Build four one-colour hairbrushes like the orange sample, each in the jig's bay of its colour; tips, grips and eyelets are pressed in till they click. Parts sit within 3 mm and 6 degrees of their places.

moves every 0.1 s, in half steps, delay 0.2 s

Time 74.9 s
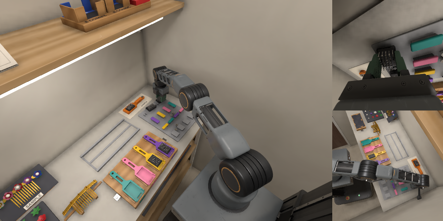C547 R494685444500600501566501425035e529613370

hold
R500490500
R499478498
R498456490500496500500
R498442477500492500500
R495450451500484500500
R493470426499474498500
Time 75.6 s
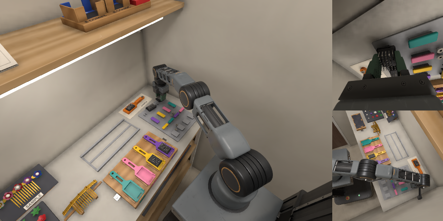C547 R494681443500600501567501426035e530608369

R492488407499468498500
R491498397498464501500
R492502395498464501500
R491502393499464498500
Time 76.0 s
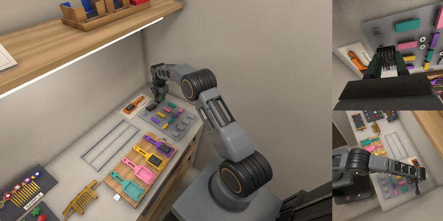C547 R492673429500600501579501439035e530589361

R491500393499464498500
R491500393497462499500
R492502395497464499500
R492502395498464501500
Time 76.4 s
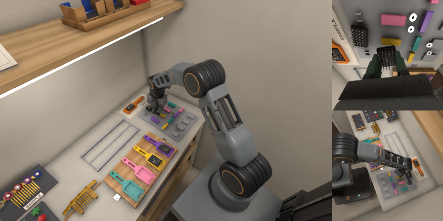C547 R490673406500600501593500463035e530574348

R491500393500462500500
R491500393500462500500
R490500395497464499500
R489500393497464499500
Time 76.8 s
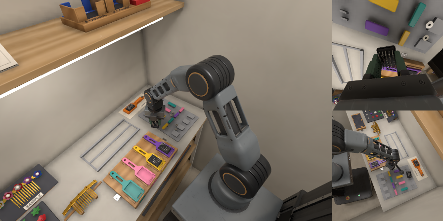C547 R488673383500600501599500490035e530565336

R491500393500464500500
R490502395500464500500
R489502393498462501500
R489500393497462499500
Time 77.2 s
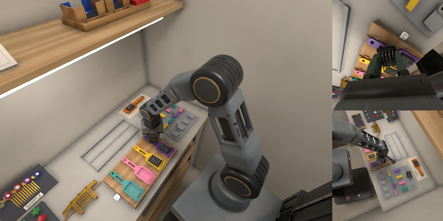C547 R487673360500600501599500517035e531560325

R489500393499464498500
R489500393500464500500
R488500391498464501500
R491500393498464501500
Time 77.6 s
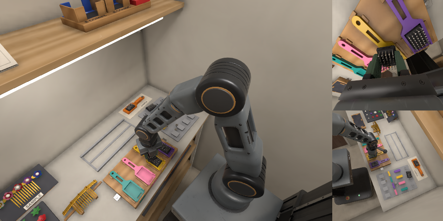C547 R485674337500600501590499544035e531556315

R489500393497464499500
R488500396497464499500
R489504404498466501500
R490508414498470501500
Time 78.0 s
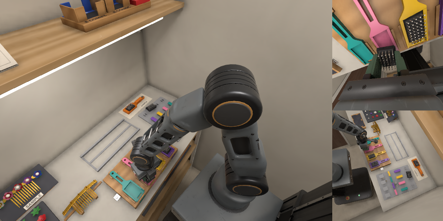C547 R483674314500600501575499567035e532555306

R493514441500480500500
R495520468500490500500
R495522487
R499520496
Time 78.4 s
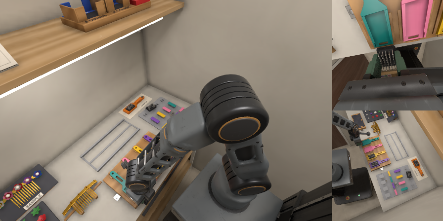C547 R481675296500600501559499581035e530556299

R500512500
R500506500
R498504501
hold
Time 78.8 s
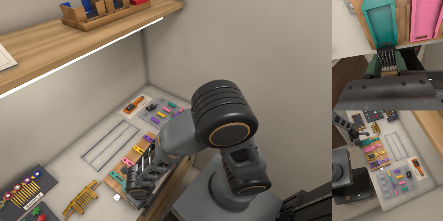C547 R481679295500600500558500582035e526557298

hold
R500498500
hold
hold
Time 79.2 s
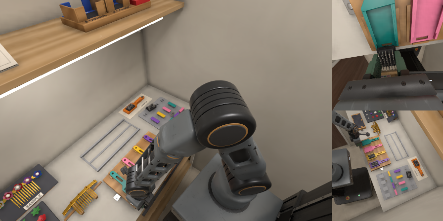C547 R481680295500600500558500582035e526558298

R502500499499498498500
R506500500497498497500
R509502501497498497500
R509502501497498497500
R506506500
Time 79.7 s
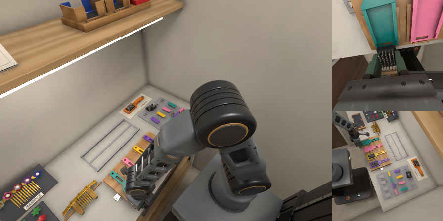C547 R481680295501600499557500582035e526558298

R502510499499500498500
R500510500
R498508501
R493504505
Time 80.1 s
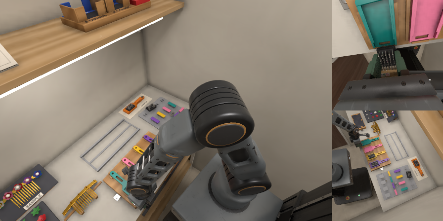C547 R483681295503600498556500583035e525558298

R488500509
R484500510
R485500512
R488500509501500502500
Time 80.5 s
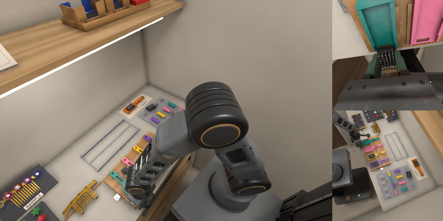C547 R481682295503600498556500583035e523559299

R493500505
hold
hold
hold
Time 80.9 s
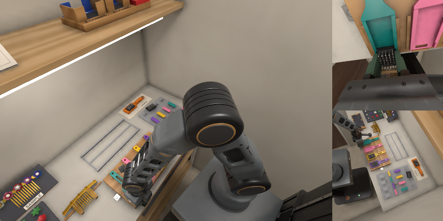C547 R479682297502600498556500583035e522560299

R499500503
R493500505
R484500510
R474500518503500501500
R468500522
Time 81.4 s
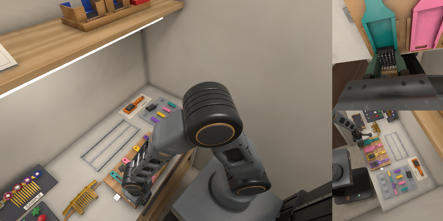C547 R478682298502600498556500583035e522560300

R468500522501500502500
R470500522501500504500
R473500518
R479500514
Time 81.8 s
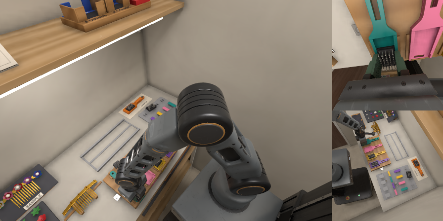C547 R472682302501600499556500583035e519562302

R490500508
hold
hold
R496500501503500501510
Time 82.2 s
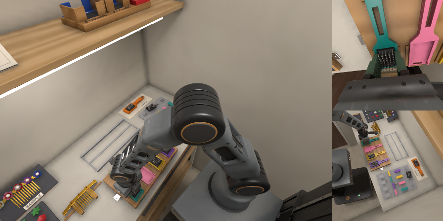C547 R468682305500600499556500583035e517563303

R498500501501500502507
hold
R498498501500500500500
hold
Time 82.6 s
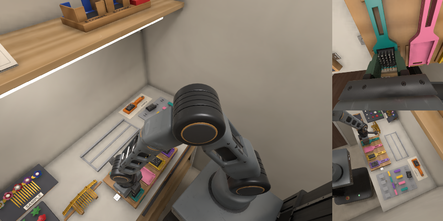C547 R468682305500600500556500583035e517563303

R500500500
hold
hold
R500490500
R501476502500498500506
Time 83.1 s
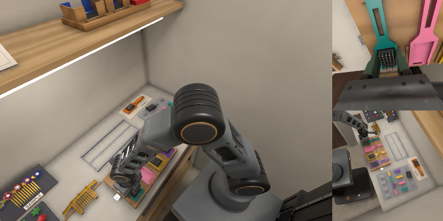C547 R467682305500600500556500583042e517563303

R501454515500496500500
R503444531500492500500
R506456557500482500500
R508478582500474500500
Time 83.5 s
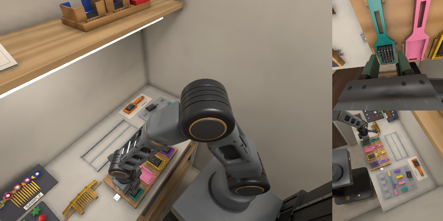C547 R467675307500600500555500584048e521561303

R509492601502468499500
R512498609502466499500
R512502610502464499500
R510502611502464499500
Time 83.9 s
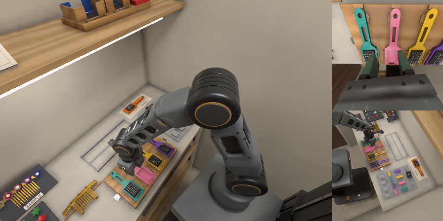C547 R469670325500600500537500593048e525558309

R510500611502464499500
R510500611502466499500
R510500611502466499500
R510502609502464499500
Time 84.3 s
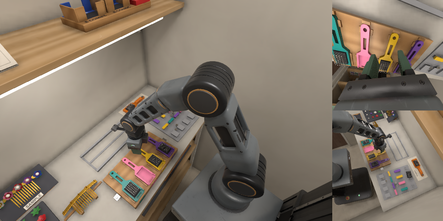C547 R472670349500600500511500599048e525561319

R512502609500464500500
R510500611500466500500
R510500611502466499500
R510502611503464501500
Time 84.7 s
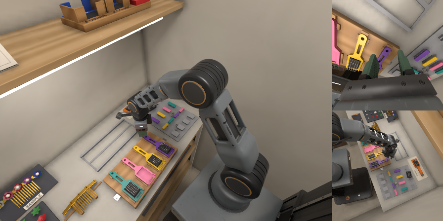C547 R474670372500600499485501599048e524565330

R512502609503464501500
R512500609502466499500
R510500609502466499500
R510502609502466499500
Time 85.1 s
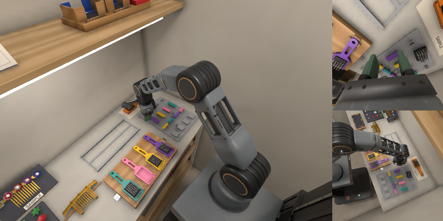C547 R476670396500600500459500591048e524573342

R509508603502468499500
R507516591502470499500
R504532564500478500500
R503544537500488500500
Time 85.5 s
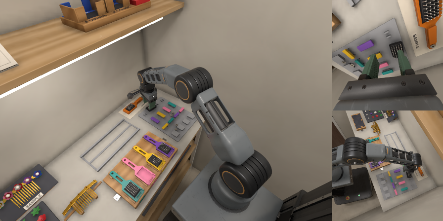C547 R478671419500600500438500579048e524585354

R502538516
R500524506
R498510501
hold
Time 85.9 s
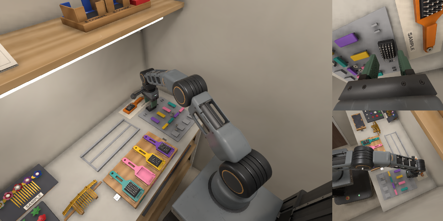C547 R479679426500600499432501573048e523597361

hold
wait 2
R499500498
R499500496
R499502496
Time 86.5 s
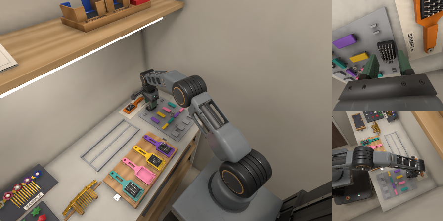C547 R479680426500600500432500573048e522597361

R499506498
R499512498
R500516500
R500520500
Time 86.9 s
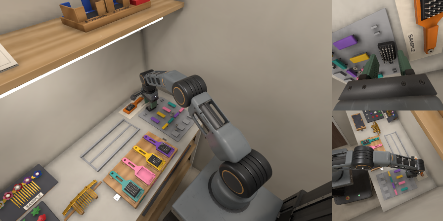C547 R479680426500600500432500573048e522597361

R500518500
R500516500
R500510500
hold
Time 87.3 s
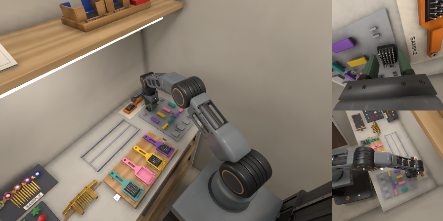C547 R479684426500600500432500573048e522599362

R500500500
R500500500500500500460
R500500500500500500460
R500500500500500500460
R500500500500500500460
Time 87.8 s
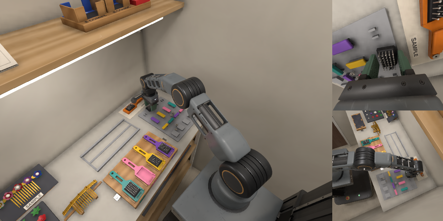C547 R479685426500600500432500573047e522600362

R500500500500500500464
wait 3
R500490500
R499476498
R501454491500502500500
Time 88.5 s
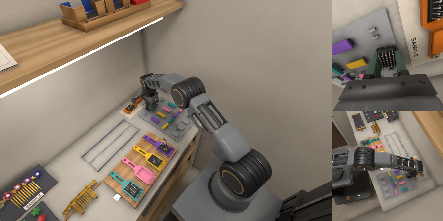C547 R479685426500600500432500573035e522600362

R503442478500506500500
R506452453500516500500
R510472426500526500500
R511488407500532500500
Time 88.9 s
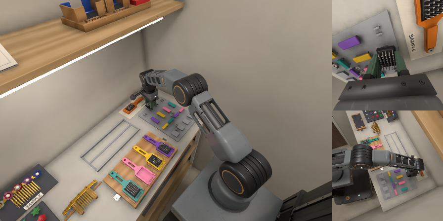C547 R479677424500600500434500575035e523593359

R512496398498534501500
R513500393498534501500
R514500393498536501500
R513500393498536501500
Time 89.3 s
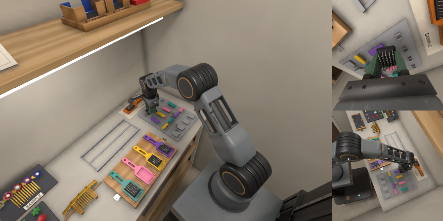C547 R481673405500600501452499588035e525577349

R513500393497536499500
R513500393499536498500
R513502393500536500500
R513502393498536501500
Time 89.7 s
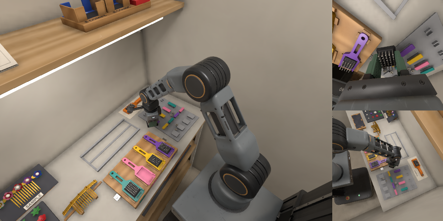C547 R484673382500600500477500597035e528566336

R513500393498536501500
R513500393498534501500
R511500396498534501500
R511500396498536501500
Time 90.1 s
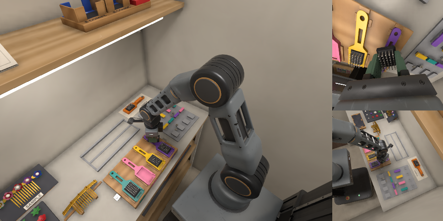C547 R487673359500600501504499600035e531559325

R513500393498536501500
R512500392498536501500
R511500394497536499500
R512502402497532499500
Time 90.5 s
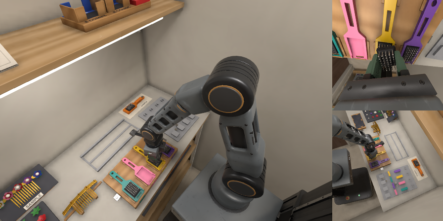C547 R490673336500600501530499595035e535555314

R510506416498528501500
R504514441498520501500
R501520468497510499500
R498522488498504501500
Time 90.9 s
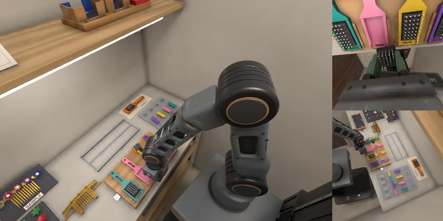C547 R493674315500600501552499585035e538553306

R499520496
R499514498500500500500
R500508500
hold
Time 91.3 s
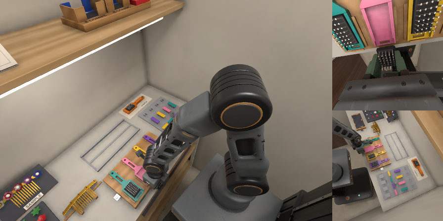C547 R493678311500600500557500582035e534554305

hold
hold
R498502501
R500506500499500498500
R500510500499500496500
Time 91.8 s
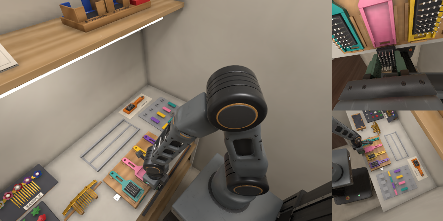C547 R493679311500600500557500582035e533554305

R500514500497500497500
R500512500
R500508500499500498500
R495502504
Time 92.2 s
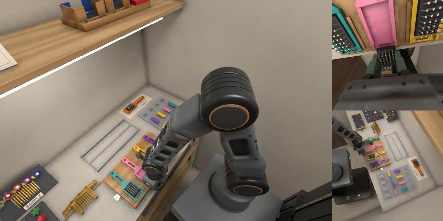C547 R493682311502600498557500582035e530556306

R489502506
R484502510
R485502512
R488502509
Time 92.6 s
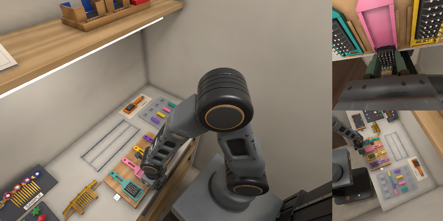C547 R492682312503600499557500582035e529556306

R491502505
hold
hold
hold
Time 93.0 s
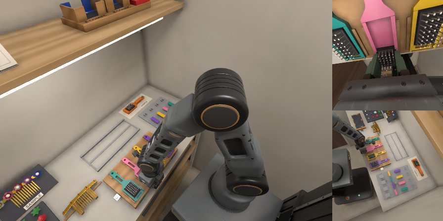C547 R489682313503600499557500582035e527557307

R499502503
R495502504501500502500
R484502510
R476502517
R470502522501500502500
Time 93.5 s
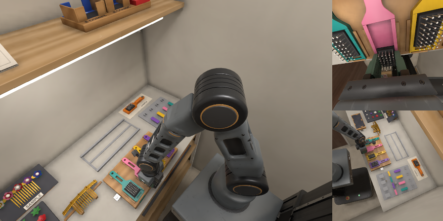C547 R488682314502600499557500582035e527557307

R468500522
R468500522
R471500521503500501500
R481500513
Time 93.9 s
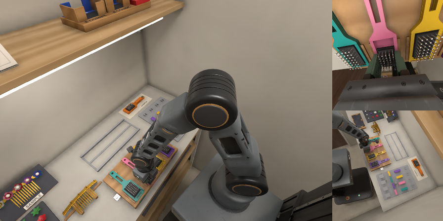C547 R482682318501600499557500583035e524559309

R489500506501500502500
hold
hold
R496500501501500502510
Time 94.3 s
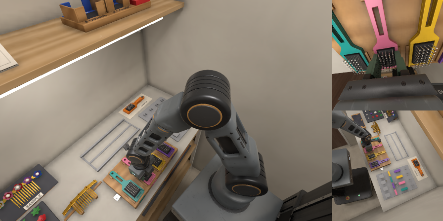C547 R479682321501600500557500583035e522560310

R496500501501500502507
hold
hold
hold
hold
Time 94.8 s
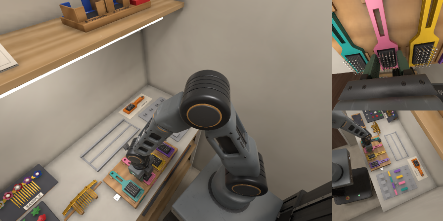C547 R478682321500600500557500582045e522561310

hold
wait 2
R501490502
R501478504500500500505
R506458511
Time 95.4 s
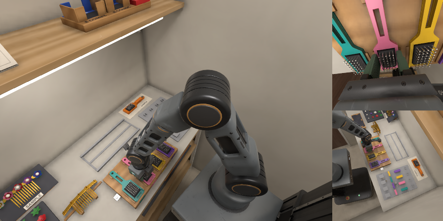C547 R478682321500600500556500583042e522560310

R511444524
R518456551500502500500
R528476577
R535492592
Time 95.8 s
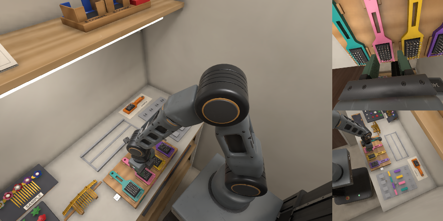C547 R480673325500600500557500582047e529557310

R538498599502502499500
R537500602502504499500
R537502603502504499500
R539502603
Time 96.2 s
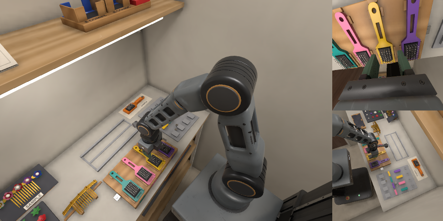C547 R487671344500600500558500581047e534556316

R539500603502502499500
R537500602502504499500
R539502601
R536506593499502498500
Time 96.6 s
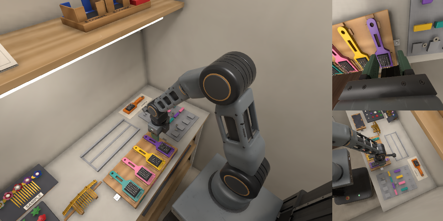C547 R495671366499600500560500580047e536557325

R532514582502502499500
R521528558502502499500
R510540533
R503544514
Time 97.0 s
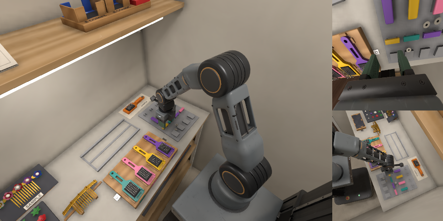C547 R502673385500600500561500579047e537561335

R501540504
R500528500
R499516498
hold
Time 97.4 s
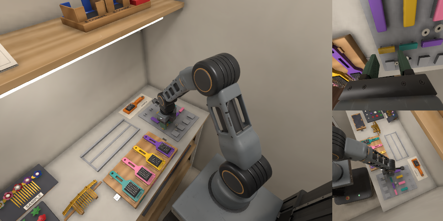C547 R503681388500600500562500579047e535566342

hold
hold
R500502500
R500506500
R498512501
